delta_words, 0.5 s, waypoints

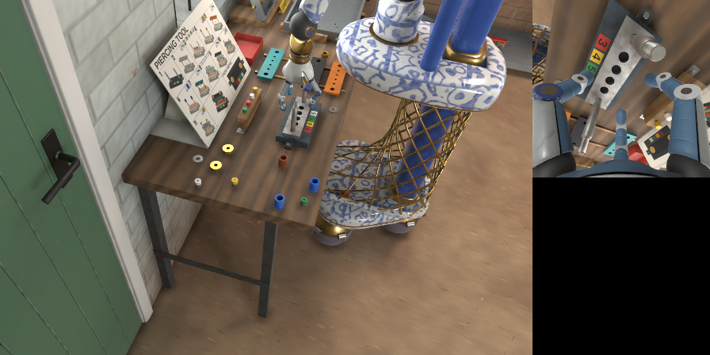R 130 890 1090, 0 100 -2, -96 1 27, 79, tips 0 -52 147, 39 23 146, -39 23 146. Base. Camera 1745, 4 75 66, 100 -5 0

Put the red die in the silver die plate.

R up 70 away 1 ccw 1 close 7t500506500i498498500m502499500 B500500500
